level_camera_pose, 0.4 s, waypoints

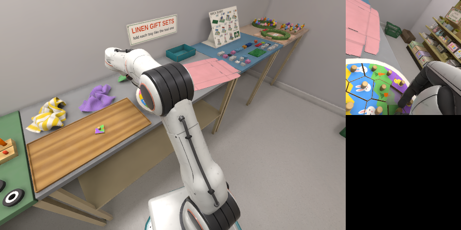R -92 541 601, 6 100 0, 99 -6 -10, 2, tips 22 51 176, 23 83 178, 9 64 89, -15 61 80, -31 60 72. Base. Camera 583, 0 74 68, 100 0 0
R477635400506600500599494490002t500500500i500500500m500500500r500500500l500500500 B500500500

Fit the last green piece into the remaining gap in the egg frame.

R477635400506600500599494489006t500497500i499503500m500499506r500499503l501498504
